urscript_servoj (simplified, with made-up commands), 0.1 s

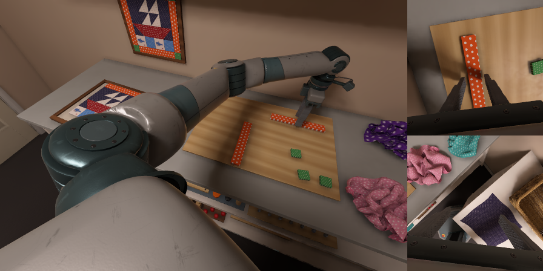R joints 105 68 -80 123 -72 106 -102, 452 -366 274, 0 0 -100, -32 -95 0, 128. L joints 73 26 -67 62 70 -96 -27, 759 243 36, 0 0 -100, -86 -51 0, 49. Torso joints 660. Base. Head 52 50. Camera 103 60 581, 39 51 -77, 79 -61 0
right: servoj([1.8329, 1.1825, -1.4003, 2.1537, -1.2549, 1.8504, -1.7865])
right: rq_move(0)
left: servoj([1.2807, 0.4494, -1.1748, 1.0900, 1.2144, -1.6784, -0.4658])
left: rq_move(156)
set_torso([0.660])
set_base([0.000, 0.000, 0.0000])
set_head([0.9114, 0.8732])

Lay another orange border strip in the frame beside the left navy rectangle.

left: servoj([1.2708, 0.4470, -1.1763, 1.0841, 1.2073, -1.6663, -0.4693])
set_base([0.000, 0.000, -0.0002])
set_head([0.9103, 0.8729])
